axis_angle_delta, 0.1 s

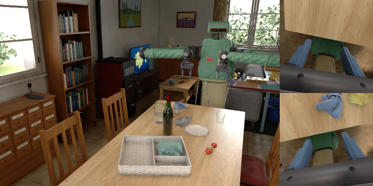R 531 -189 312, 0 0 -100, 1 -100 0, 61. L 523 129 310, 0 1 -100, -1 -100 -1, 61. Base. Camera 2655 319 811, -87 -40 -30, -42 91 0

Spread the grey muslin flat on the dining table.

right position: 0.2 -0.3 -0.1; rotation: 0.08 0.12 0.99 0.5
left position: 0.5 -0.4 -0.7; rotation: -0.20 -0.62 -0.76 0.7
base: 0.0 0.0 0.0
